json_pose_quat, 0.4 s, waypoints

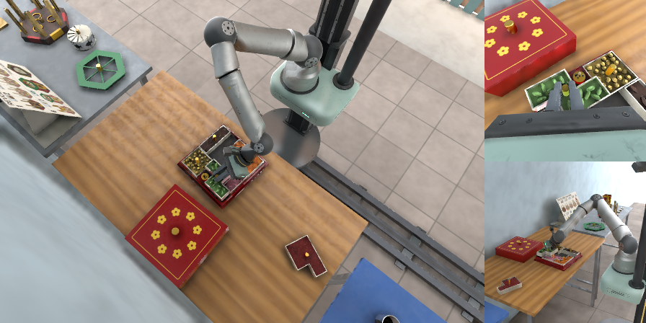R 598 35 91, 64 -37 -67, -50 -87 -1, 12. Base. Camera 835 353 1141, -30 -25 -92, -65 76 0
{"arm": {"position": [0.598, 0.035, 0.091], "rotation": [0.103, 0.883, -0.238, 0.392], "gripper": 0.012}, "base": [0.000, 0.000, 0.000]}

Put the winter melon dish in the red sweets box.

{"arm": {"position": [0.598, 0.035, 0.082], "rotation": [0.103, 0.883, -0.237, 0.392], "gripper": 0.000}}
